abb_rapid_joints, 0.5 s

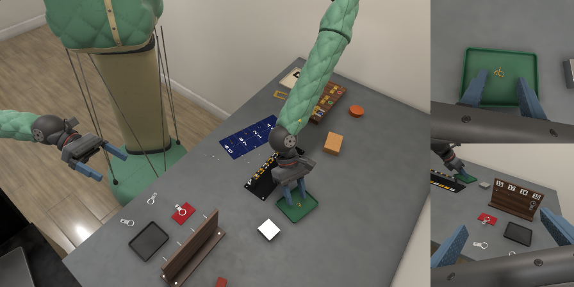R joints 21 44 -58 129 -164 25 0, 566 24 185, 53 81 -26, 82 -40 42, 110. L joints 71 77 -114 109 17 -44 -84, 656 581 26, 58 21 -79, 34 -94 0, 45. Torso joints 827. Camera 1060 243 853, -62 10 -78, 14 99 2
T_ROB_R: MoveAbsJ [21.0,44.1,-58.4,129.1,-164.3,25.3,-0.2], vmax, fine, tool0;
T_ROB_R: g_MoveTo 110.0;
T_ROB_L: MoveAbsJ [70.7,76.8,-113.6,108.9,17.4,-43.6,-84.1], vmax, fine, tool0;
T_ROB_L: g_MoveTo 44.6;
Set_torso [827.2];

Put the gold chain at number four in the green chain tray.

T_ROB_R: MoveAbsJ [20.9,44.1,-58.4,129.1,-164.4,25.3,-0.2], vmax, fine, tool0;
T_ROB_L: MoveAbsJ [73.8,80.9,-111.9,114.3,22.3,-46.4,-89.8], vmax, fine, tool0;
T_ROB_L: g_MoveTo 66.6;
